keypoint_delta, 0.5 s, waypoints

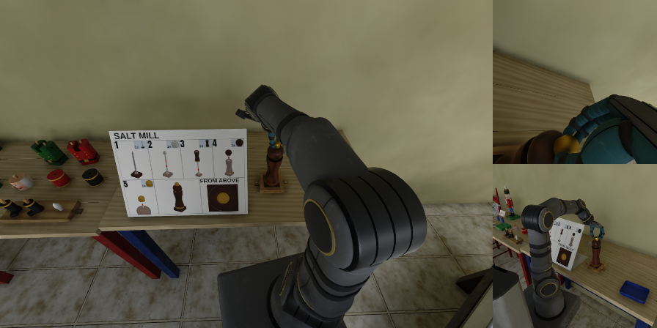R 97 428 480, -1 100 -2, 68 2 73, 18, tips 13 25 104, 20 56 105, 6 56 105. Base. Camera 1446, 0 74 67, 100 0 0

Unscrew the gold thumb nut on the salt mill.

R500499499536501511466499498t500513496i499494499m500495498 B500500500
